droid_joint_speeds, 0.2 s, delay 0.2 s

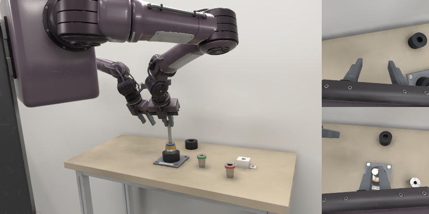R joints 84 14 -106 101 -45 -34 -54, 475 112 163, 45 37 -81, 64 -77 0, 13. L joints 77 71 -103 115 -46 -38 -47, 494 316 130, 50 11 -86, 21 -98 0, 56. Torso joints 877. Base. Camera -98 -751 434, 52 83 -19, 84 -54 -7

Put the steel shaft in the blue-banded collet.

[-0.07, -0.01, -0.08, -0.05, 0.14, -0.04, -0.09, 1.00, 0.00, 0.00, 0.00, 0.00, 0.00, 0.00, 0.00, 0.49, 0.000, 0.000, 0.000, 0.00]
